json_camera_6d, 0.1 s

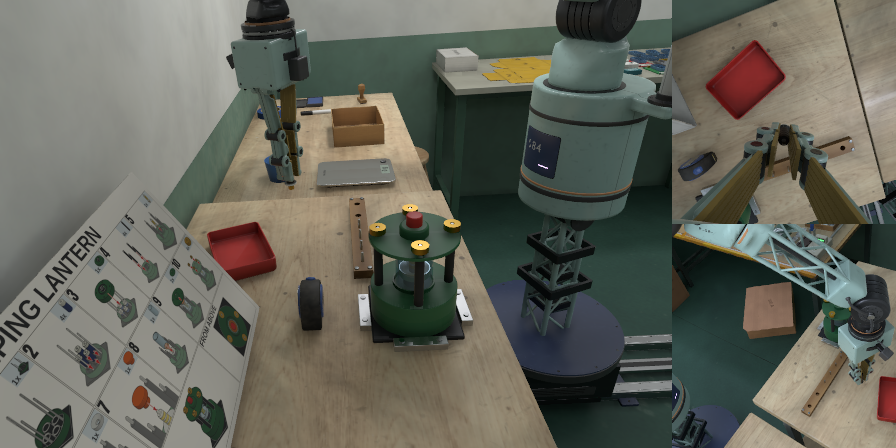R -93 -111 929, 8 86 50, 46 -48 75, 14. Base. Camera 525, -6 -87 -49
{"arm": {"position": [-0.093, -0.111, 0.929], "rotation": [-0.885, -0.171, 0.433, 0.459, -0.480, 0.748], "gripper": 0.014}, "base": [0.000, 0.000, 0.000]}

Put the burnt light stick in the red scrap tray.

{"arm": {"position": [-0.143, -0.095, 0.910], "rotation": [-0.888, -0.181, 0.423, 0.456, -0.463, 0.760], "gripper": 0.009}, "base": [0.000, 0.000, 0.000]}
